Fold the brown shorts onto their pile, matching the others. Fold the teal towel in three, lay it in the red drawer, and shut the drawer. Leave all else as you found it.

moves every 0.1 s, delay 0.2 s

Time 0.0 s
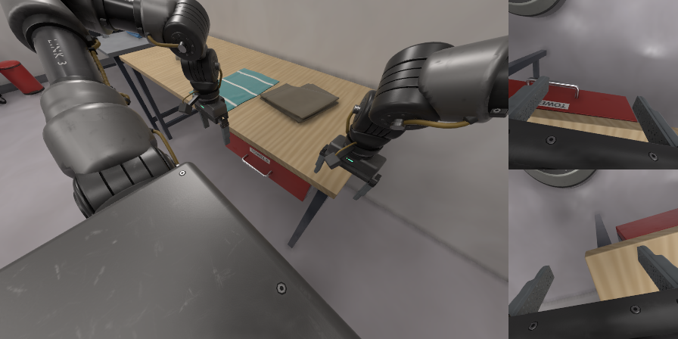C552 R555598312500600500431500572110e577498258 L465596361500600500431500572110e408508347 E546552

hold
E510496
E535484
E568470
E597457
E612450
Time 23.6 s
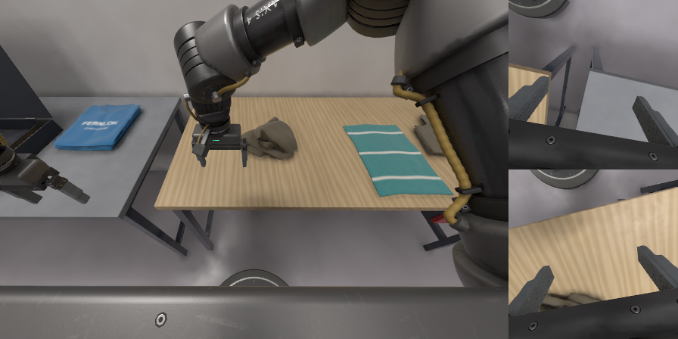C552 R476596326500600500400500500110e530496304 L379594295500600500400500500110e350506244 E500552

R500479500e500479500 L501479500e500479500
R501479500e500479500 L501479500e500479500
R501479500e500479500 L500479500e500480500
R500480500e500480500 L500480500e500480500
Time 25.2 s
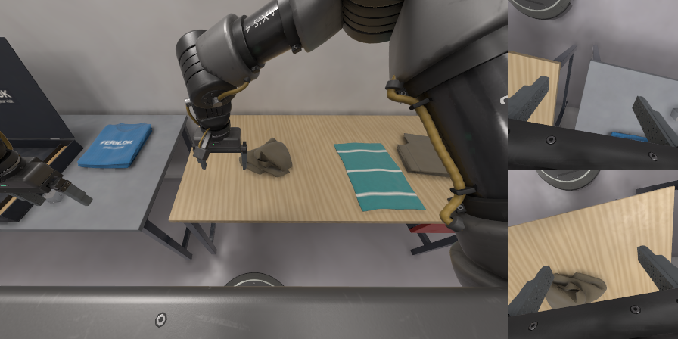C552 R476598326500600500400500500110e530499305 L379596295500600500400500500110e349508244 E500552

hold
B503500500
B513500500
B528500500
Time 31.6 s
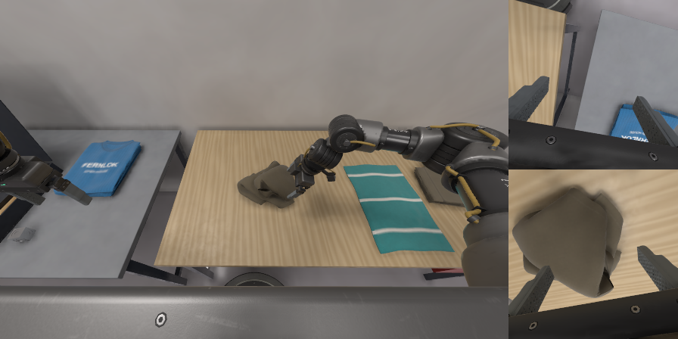C552 R536643340470594514482509402110e613567311 L379596295500600500400500500110e349508244 E500552

R516507497496518501500
R514506497497516501500
R512506498497513501500
R509504498498510500500e506507494
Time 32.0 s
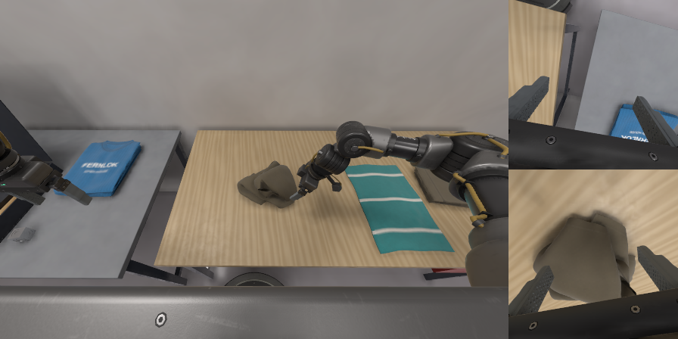C552 R543646338473595517454503411110e618569308 L379596295500600500400500500110e349508244 E500552

R506503499499508500500
R504502499499505500500
hold
hold
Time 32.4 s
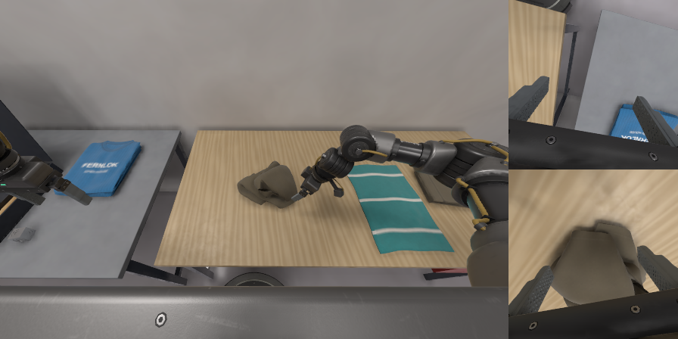C552 R546648338475595518444500417110e620572306 L379596295500600500400500500110e349508244 E500552

R500500500500500500500
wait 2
R490516506500501500500
R480532513500503500500
R476540516500504500500
R477538516500504500500
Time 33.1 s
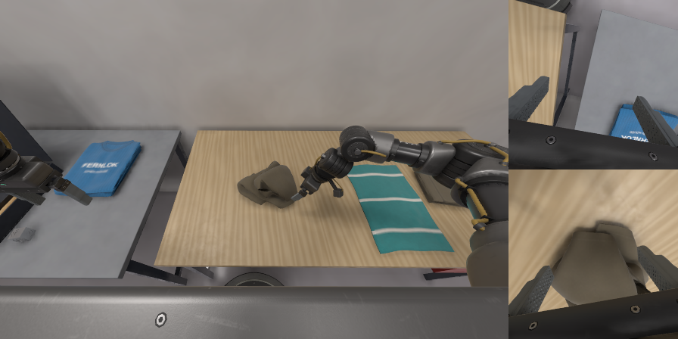C552 R543652340475595518442500418110e615576308 L379596295500600500400500500110e349508245 E500552

R484530511
R491522506
R495518503
R496518503
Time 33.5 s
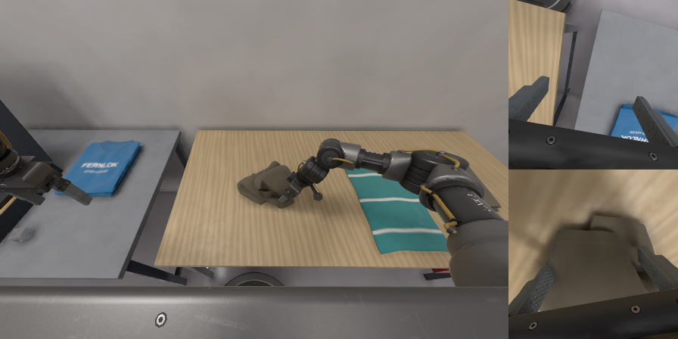C552 R535667345476595518439500421110e606585309 L379596295500600500400500500110e350508244 E500552

R495519503
R495517503e493507500
R497519502e494507500
R498519501
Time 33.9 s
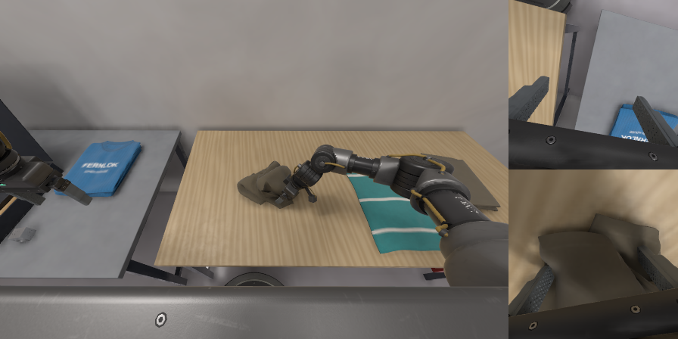C552 R533672348475595519439500421110e603588311 L379596295500600500400500500110e349508246 E500552

hold
hold
hold
hold
